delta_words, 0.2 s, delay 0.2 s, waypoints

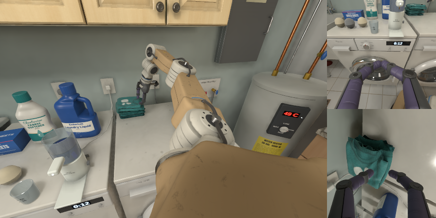R -147 371 709, -36 90 24, 40 38 -83, 31, tips 0 -25 145, 0 23 146. L -313 439 -39, -32 41 85, 93 0 36, 0, tips 0 7 145, 0 -7 146. Base. Head -75 32. Camera 500, 0 52 85, 100 0 0

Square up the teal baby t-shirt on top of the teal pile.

R right 6 down 1 away 1 tipnear 5 cw 6 tipleft 4 close 2t500500501i500500501 L right 0 tipaway 0t500497499i500504498 B500500500
